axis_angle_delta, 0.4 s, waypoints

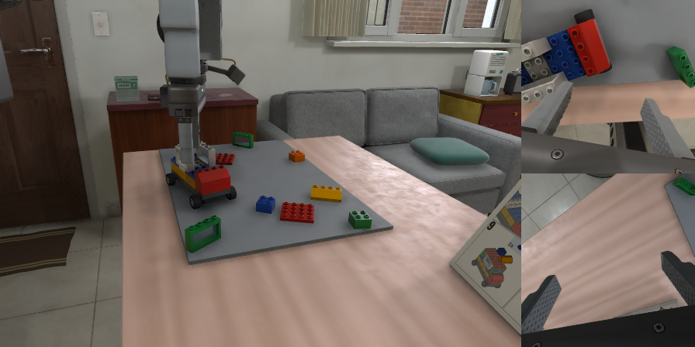R 457 -74 1162, 0 0 -100, 0 100 0, 110. L 375 265 966, 0 0 -100, 4 -100 0, 76. Base. Camera 510 -375 1184, -1 92 -38, 100 2 2

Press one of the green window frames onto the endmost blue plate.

right position: 0.0 0.0 0.0
left position: 2.8 -8.3 -3.4; rotation: -0.01 0.01 -1.00 30.7
base: 0.0 0.0 0.0
